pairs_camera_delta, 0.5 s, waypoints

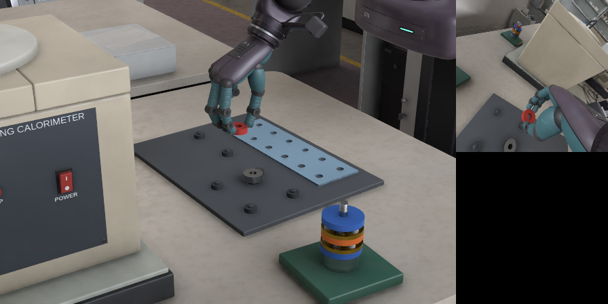R 17 -49 1236, 0 90 43, -85 23 -48, 24, tips 15 27 124, 24 65 125, 6 67 125, -10 42 56, -22 41 51. Base. Camera 631, -1 -90 -43

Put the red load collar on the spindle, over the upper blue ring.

position x=+117 y=+69 z=-170 rotation rx=-0.1 ry=+0.0 rz=-0.1 grip=-14 thumb thumb_x=+1 thumb_y=+11 thumb_z=-2 index index_x=-1 index_y=-6 index_z=-1 middle middle_x=+0 middle_y=-4 middle_z=-2 ring ring_x=+0 ring_y=+1 ring_z=-1 little little_x=+0 little_y=+1 little_z=+0 | base forward=+0 left=+0 turn_left=+0.0
